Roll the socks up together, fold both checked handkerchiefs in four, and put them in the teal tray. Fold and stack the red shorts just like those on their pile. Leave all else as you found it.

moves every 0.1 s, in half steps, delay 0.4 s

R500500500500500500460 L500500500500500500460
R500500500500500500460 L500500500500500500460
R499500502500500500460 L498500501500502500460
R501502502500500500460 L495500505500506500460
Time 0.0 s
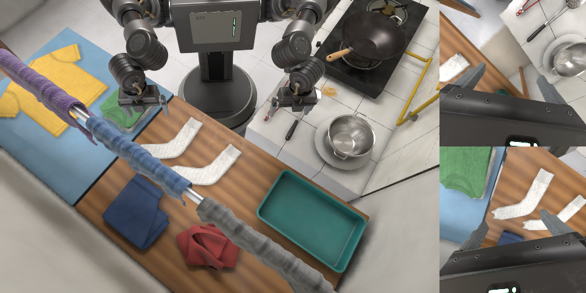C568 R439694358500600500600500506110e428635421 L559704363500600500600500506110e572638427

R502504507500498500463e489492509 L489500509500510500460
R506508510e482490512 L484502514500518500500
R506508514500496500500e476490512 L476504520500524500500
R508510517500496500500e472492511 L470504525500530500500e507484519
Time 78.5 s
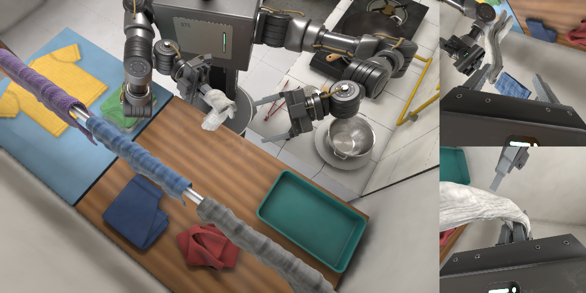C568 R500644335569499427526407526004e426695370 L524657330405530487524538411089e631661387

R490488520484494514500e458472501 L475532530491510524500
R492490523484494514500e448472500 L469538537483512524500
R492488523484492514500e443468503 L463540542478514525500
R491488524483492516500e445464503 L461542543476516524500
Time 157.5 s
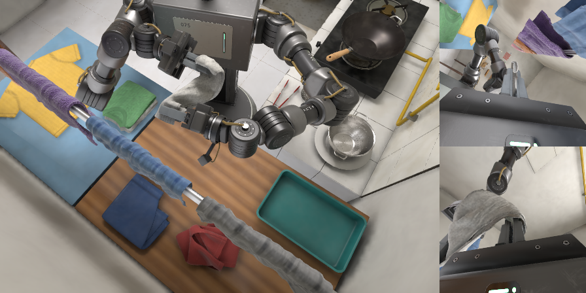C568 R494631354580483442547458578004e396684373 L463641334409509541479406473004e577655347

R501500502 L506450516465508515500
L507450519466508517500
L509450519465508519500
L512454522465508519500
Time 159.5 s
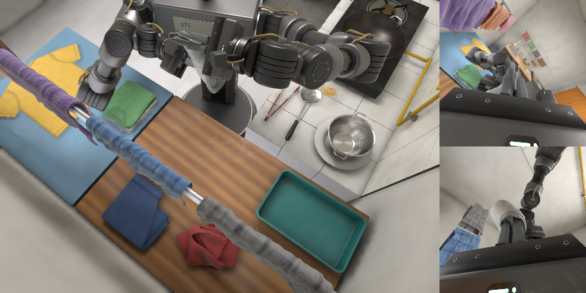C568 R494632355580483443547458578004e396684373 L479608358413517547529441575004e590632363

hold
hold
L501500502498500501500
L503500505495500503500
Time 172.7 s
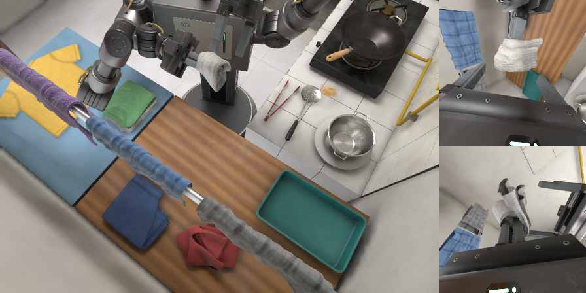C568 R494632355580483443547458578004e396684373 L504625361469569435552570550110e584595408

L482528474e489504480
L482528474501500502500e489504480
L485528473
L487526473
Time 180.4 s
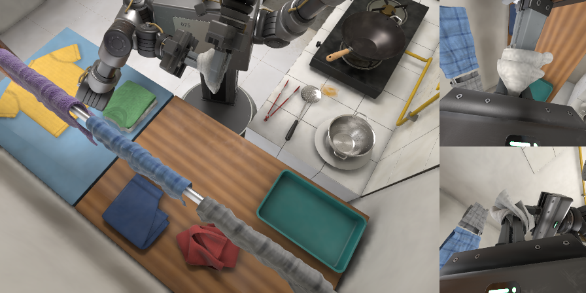C568 R494632355580482442547459578004e396684373 L496636348470570436552569551016e578596398

hold
hold
L500498500500500500494
hold
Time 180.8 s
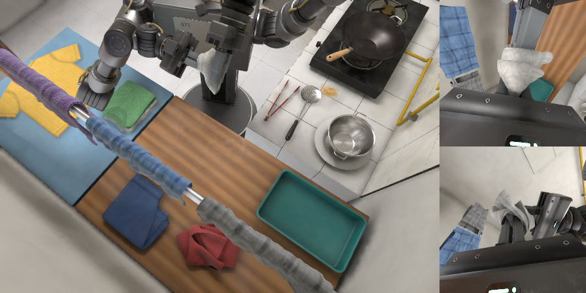C568 R494632355580482442547459578004e396684373 L496636348469570435552569550014e578597398

R502502501500498500510
R502502501500498500506
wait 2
R502500501502500501497
L498498501499500502495
R502498501500500500504
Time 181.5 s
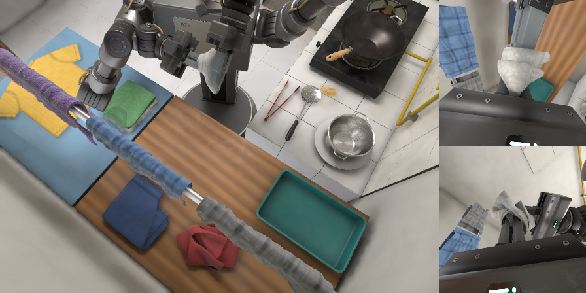C568 R494632355580482443547459578008e396684373 L497636348470570435552569550013e578597398

hold
hold
R502500501 L500500500
hold
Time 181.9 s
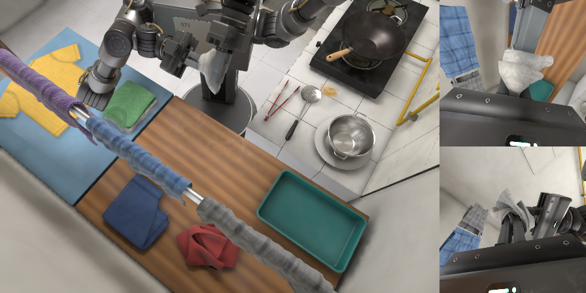C568 R494632355580483443547458578005e396684373 L497636348469570435552570550012e578597398

L503500497
R500500500 L508498494
L511498491
L515496490
L516496488
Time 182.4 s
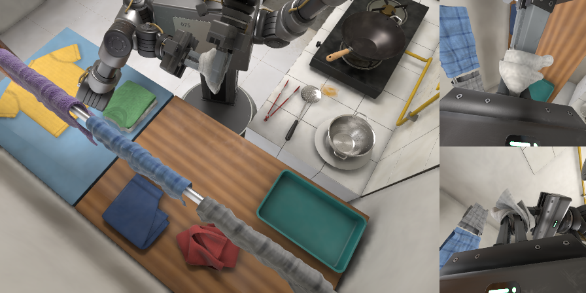C568 R494632355580483443547459578009e396684373 L497636348469569435552570550012e579597398

L518496488
L518496488
L515496490
L515496490
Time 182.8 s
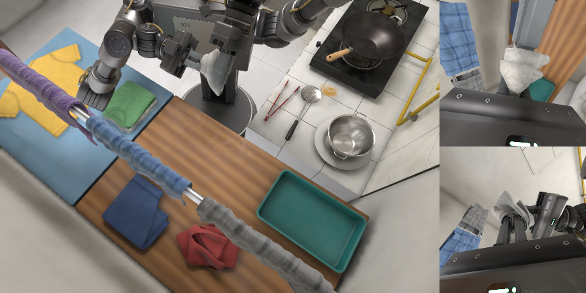C568 R494632355580483443547459578009e396684373 L499635346469569435551570550012e581598397

L515496490
L516496488
L516496488
L515496490
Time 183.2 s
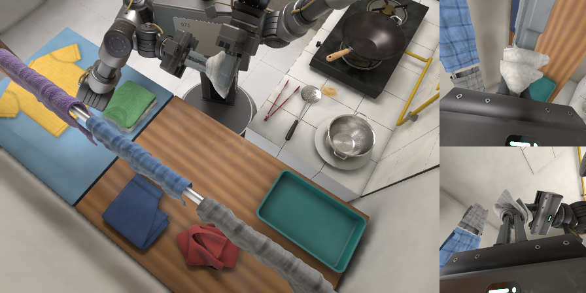C568 R494632355580483443547459578009e396684373 L502634344469569435551570550012e583599397

L512498493
L507498496
L505498497
hold
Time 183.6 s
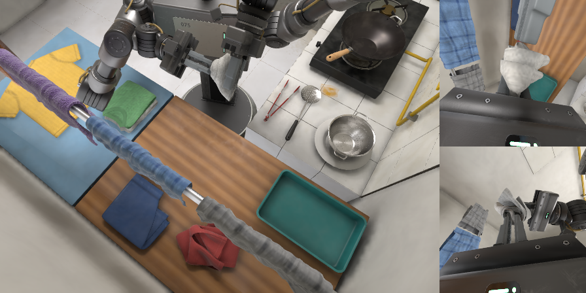C568 R494632355580483443547459578009e396684373 L505634341469569435551570550012e585600396

hold
L500500500
hold
hold
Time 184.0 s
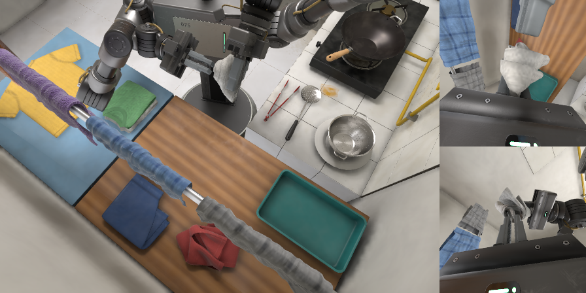C568 R494632355580483443547459578009e396684373 L507633340469569435551570550012e587601396

R501500498500500500536 L501500498502498501500
R503502497501502502500 L505502497
R506506493500502506500 L513508489501494502500
R510510488501504513500 L524516482501490502500e513506499
R515518477501506519500 L537524471503484505500
R519522470501510525500 L546530461504480507500
R522528465502510530500 L556534456506476510500
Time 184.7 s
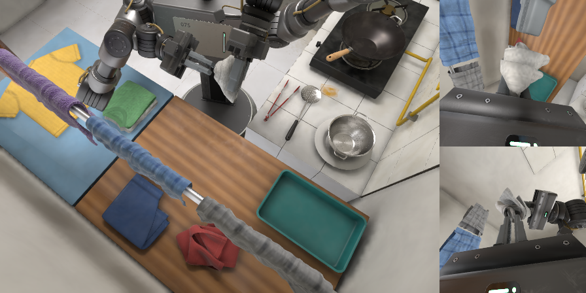C568 R495633355580484442548459578023e396683373 L508634340470570435550570551012e587601396

R525530461501510532500 L562538451506474510500e527520491
R524530461501512534500 L564538452506474510500e527514501
R521530462501512534500e520428504 L562540451504474509500e524516496
R519528464503512534500e514418510 L561540453504474507500
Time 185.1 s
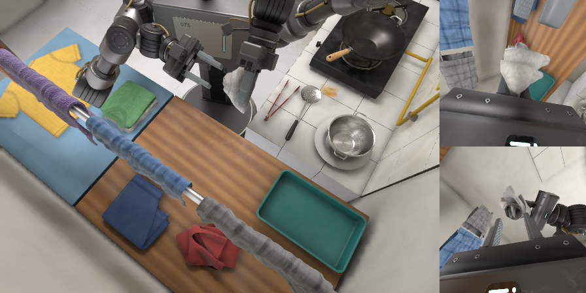C568 R498637349578497438558467575045e398674372 L516640333475570433540570559012e591604393

R516530465503512534500e510414515 L562542451504474507500
R509532467503512534500e511412520 L560544450504472507500
R501536473505512535500e512416522 L557548452504472507500
R489538480507512533500e511418526 L554552455503470505500
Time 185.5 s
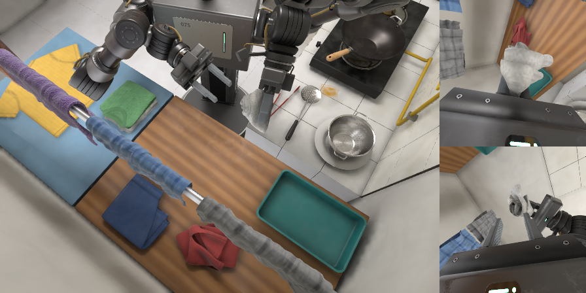C568 R502643342572514432569480570045e401662373 L528647323482571432525570567012e596608392

R479540488507514533500e512420530 L552556456501468502500
R472542490507514533500e512424530 L549556458502470501500e488506482
R469542493509514536500e518428532 L547558457502470501500e484502483
R467542493509512536500e522432533 L549558458500470500500
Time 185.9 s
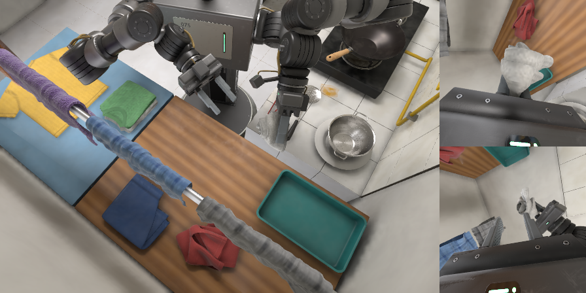C568 R503650336561532428577495563045e404646377 L540657313492573432509569572012e599613387

R467542493509514534500e526438532 L549560460500468500500
R467542493509514534500e532442532 L549560458502468501500
R468542495509514534500e539446532 L549562458502468501500
R468540495509512534500e543450531 L549560460502470501500
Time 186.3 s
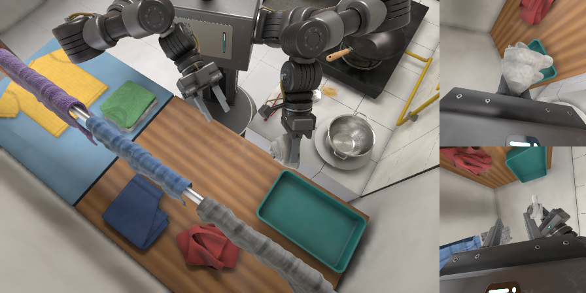C568 R498657335547546425582509557045e406635381 L548667306504573432495568573011e597614384

R466540495509514536500e548454530 L549560460500470500500
R466540495509514536500e552460529 L549560460500470500500
R466540496509514534500e556464528 L547560459500470500500
R465536498510512532500e553468527 L546558461500470500500
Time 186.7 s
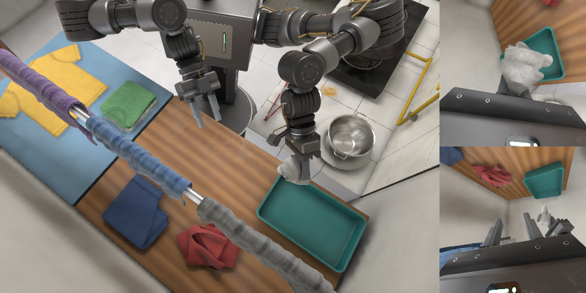C568 R492665333528559425583525550045e411623387 L558679297518574435480567571011e594618377

R465532500512510532500e551472527 L546556463500472500500
R463532504512506530500e545476525 L548556464501474502500e490544462
R465528507515502529500e537478525 L547552466501476502500e493546465
R464526511516498525500e526480524 L549550466501478502500e494542469
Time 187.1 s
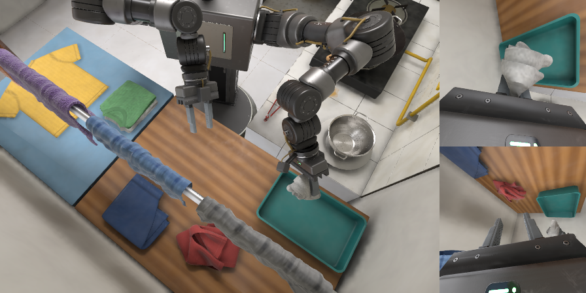C568 R484674332504569427579542545045e424614394 L568692288532574441464567565011e589625367

R463524514518496526500e524480526 L547548467500480500500
R460522516518496524500e520482524 L546546469500482500500
R462522516518496524500e517490515 L546548469500482500500
R462520516519496522500e513498506 L547548467501482502500
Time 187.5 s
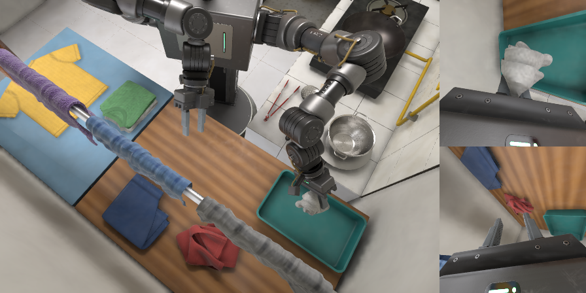C568 R478679333490574433571552547045e430610398 L577702282540575448454566560011e588631362

R463520514519496522500 L547548467501482502500e493554473
R463518514519496522500 L544546471501484502500e495554474
R467518514517496521500e519498505 L541546474500486500500e494554476
R476514512512496516500e521494512 L533542478500488500500e491546479
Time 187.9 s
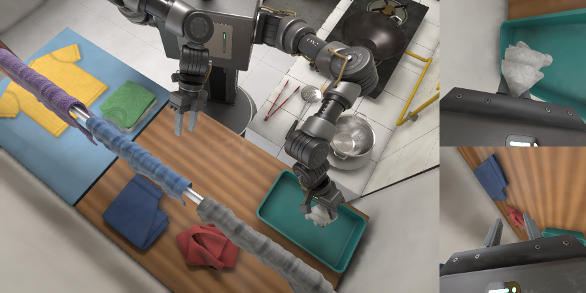C568 R470684336478579443560557556045e434607402 L587712275546576454446565553011e584641355

R481510509509498511500e519494514 L525540484500490500500e494544484
R488504505506498508500 L516536488e501540490
R493502502 L509532492
L505526497
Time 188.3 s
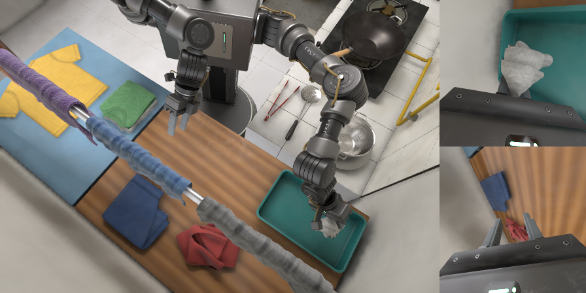C568 R464688339469582451550558564045e437607403 L595722269550577460440564549011e583651350

L504518499
L500510500
L500506500
hold
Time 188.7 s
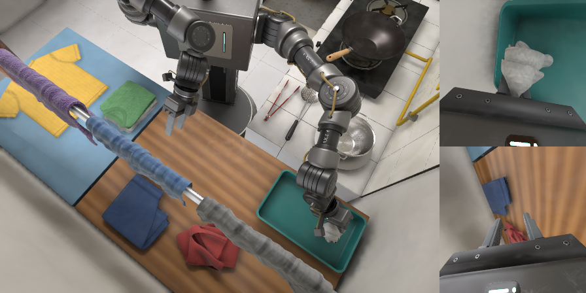C568 R462688339466582453548558566045e439606404 L597728268551577461439564547011e582657349

L500500500
L500498500499498502500
hold
hold
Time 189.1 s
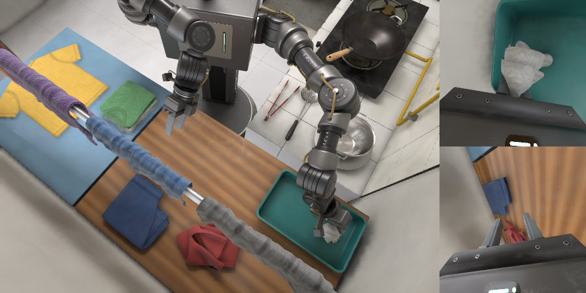C568 R462688339467582453548558566045e439606404 L598730267551577461439564547011e583658348

hold
hold
hold
hold
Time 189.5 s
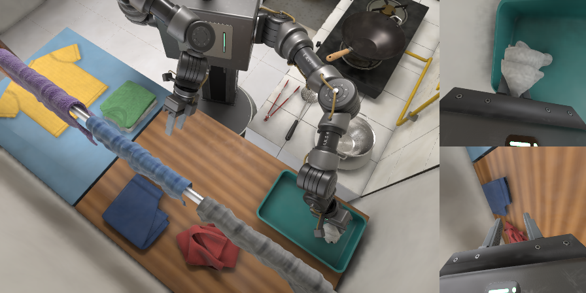C568 R462688339467582453548558566045e439606404 L598730267551577461439564547011e583659348

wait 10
L499500502
L498502501
L497508503
L495512505
L495514505
L493514504
L490514506
L487514509
L487512511
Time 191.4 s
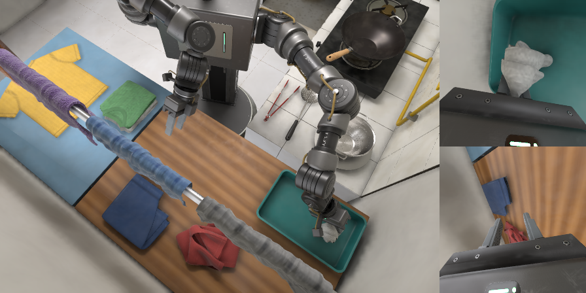C568 R462688339467582453548558566045e439606404 L597732268551577461439564547011e583659348

L487512511
L487510509
L490508507
L492504506
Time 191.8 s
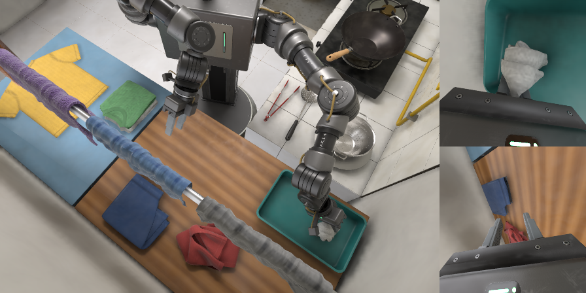C568 R462688339467582453548558566045e439606404 L595735269551577461439564547011e583660348

L495502505
hold
hold
L500500500
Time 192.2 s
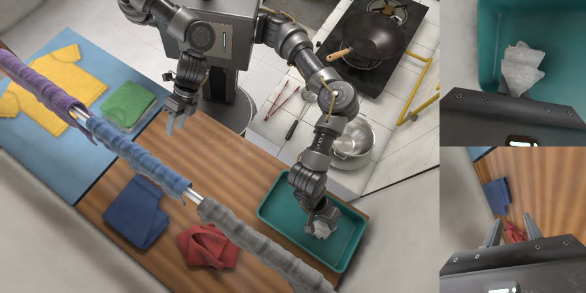C568 R462688339467582453548558566045e439606404 L593736271551577461439564547011e583661348

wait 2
L500498500500500500534
L500496500
L500492500
L500490500
L500490500
hold
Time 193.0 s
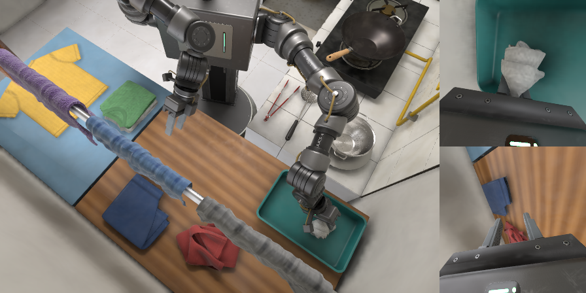C568 R462688339467582453548558566045e439606404 L592736271551577461439564547011e583661348

L499496502
hold
L500498500
hold
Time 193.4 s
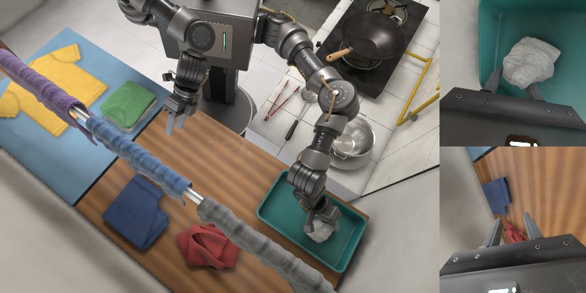C568 R462688339467582453548558566045e439606404 L592735271551577461439564547045e583660348

hold
hold
hold
hold
hold
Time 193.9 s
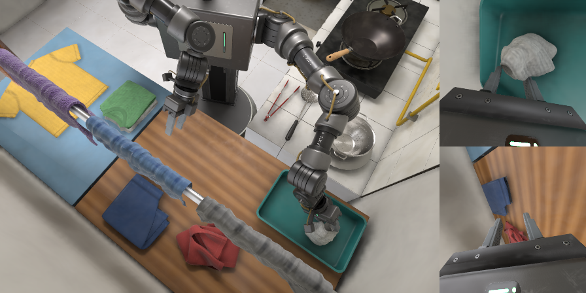C568 R462688339467582453548558566045e439606404 L592734271551577461439564547045e583660348

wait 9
L501500502
L504498507
L506498510
L507498512
L509498513
L510496515
L510496515
L506492516
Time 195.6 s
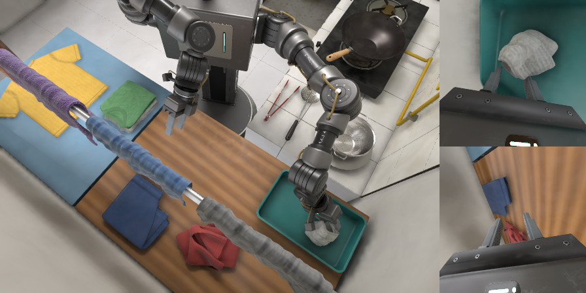C568 R462688339467582453548558566045e439606404 L593734273551577461439564547045e585659349

L501486519
L494474521
L485462523
L481456524
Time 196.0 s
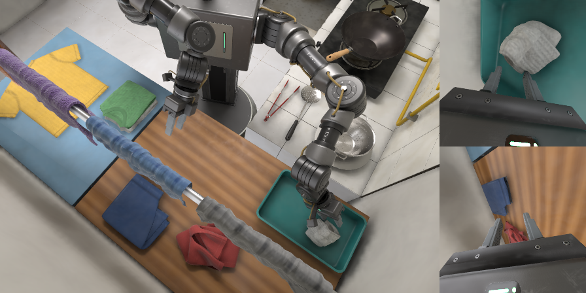C568 R462688339467582453548558566045e439606404 L595734276551577461439564547045e589658351

L476454524e495460511
L479458523e490456512
L482462520e491462510
L488476513e492474506
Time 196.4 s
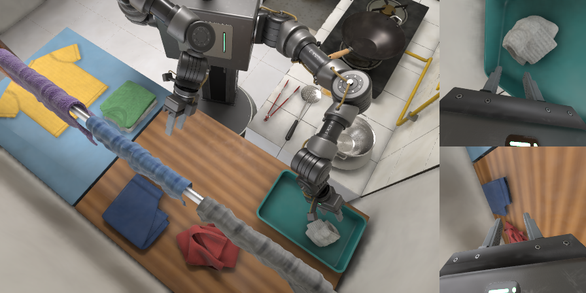C568 R462688339466582453548558566045e439606404 L593727280550577461439564547045e590654353

L494488507e493482504
Le495488503
hold
hold
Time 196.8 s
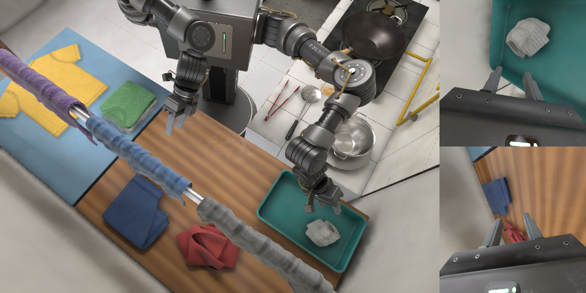C568 R462688339467582453548558566045e439606404 L590720284551577461439564547045e589647355

L499500502
hold
hold
L498498501
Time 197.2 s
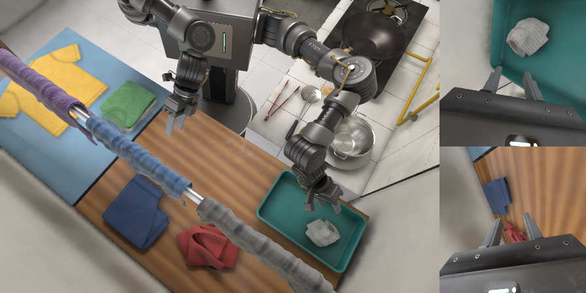C568 R462688339467582453548558566045e439606404 L589720284551577461439564547045e588645355

L491494502497498503500
L484490504495494509500
L473486507494490515500
L464482511492486521500
L455478512489482526500e501474513
L450474515487480530500e502470515
L446472514487478532500e503470518
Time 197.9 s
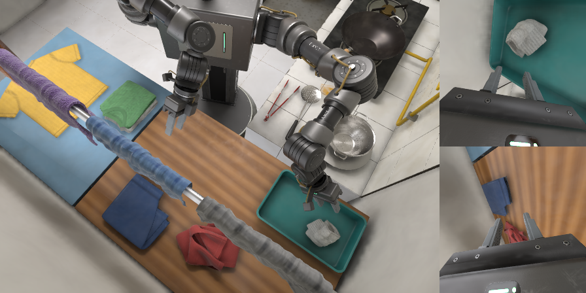C568 R462688339467582453548558566045e439606404 L587718285549578461435562544045e589644356

L444472513487478532500e503470518
L446472514487478532500e505472518
L444472513487480532500e510480517
L444472513487480532500
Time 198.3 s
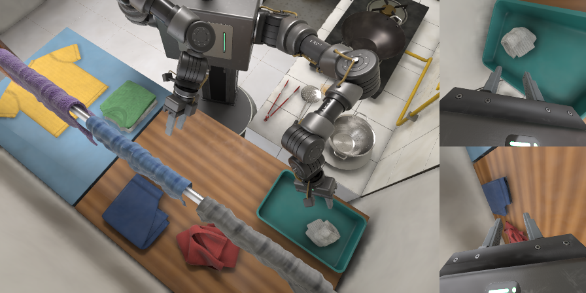C568 R462688339467582453548558566045e439606404 L579714287539583460420552531045e589639358

L445470511487478532500
L446470514486478534500
L444470513486478534500
L444470513487478532500
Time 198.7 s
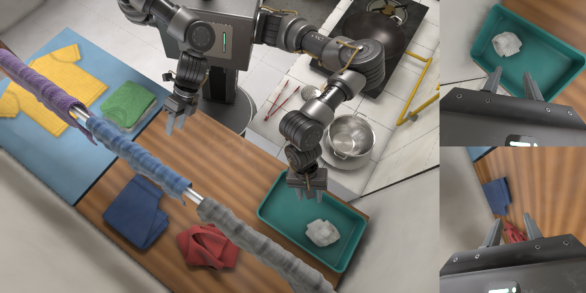C568 R462688339467582453548558566045e439606404 L568709290527586457408536514045e591635361

L444472513489478530500e504486509
L442476513491478531500e497478512
L440478514495478532500e491476510
L437480517500476531500
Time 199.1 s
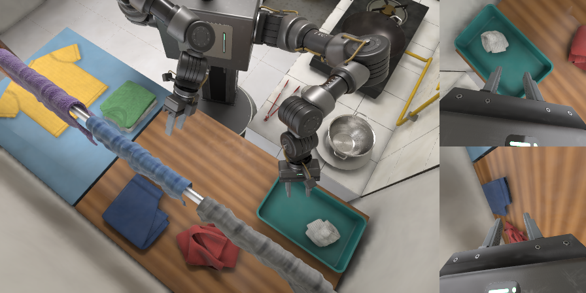C568 R462688339467582453548558566045e439606404 L557703292514587452401515497045e593634363

L436482519503476532500
L434486519505476533500
L434488519507476533500
L434486519507478533500
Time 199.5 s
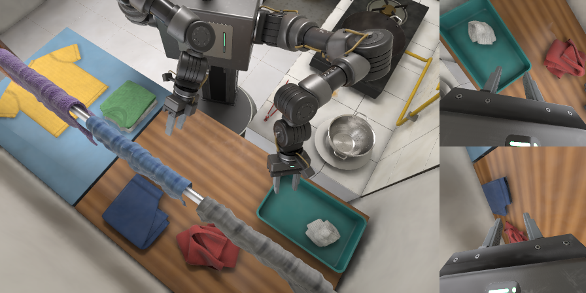C568 R462688339467582453548558566045e439606404 L546698295504586449402493482045e592630365

L434484519505476533500
L432484518506476531500
L432486518508476531500e485498494
L433486516507478533500e487498494
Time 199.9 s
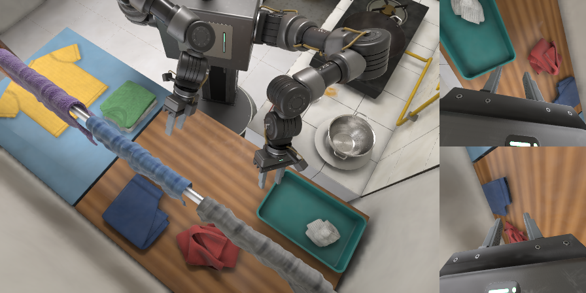C568 R462688339467582453548558566045e439606404 L535696298494587452409476467045e590630364

L435484517505476533500
L437484517506476531500
L439486516506478529500
L448488514505482526500
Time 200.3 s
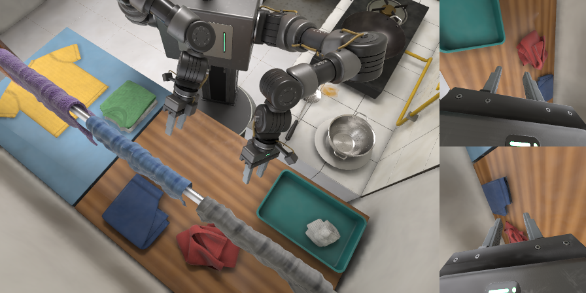C568 R462688339467582453548558566045e439606404 L522693302483587454422459452045e587630362

L459490511505486520500
L475492507502492513500
L484496504502496509500
hold
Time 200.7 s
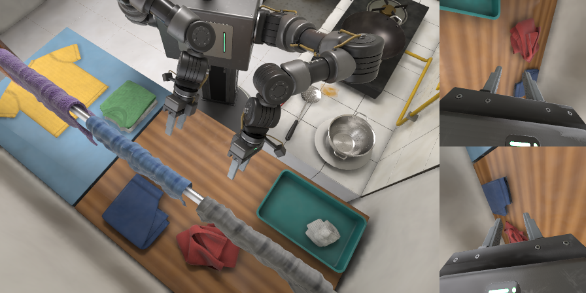C568 R462688339467582453548558566045e439606404 L508689306471584454443446438045e584631360

L498500499
hold
hold
hold
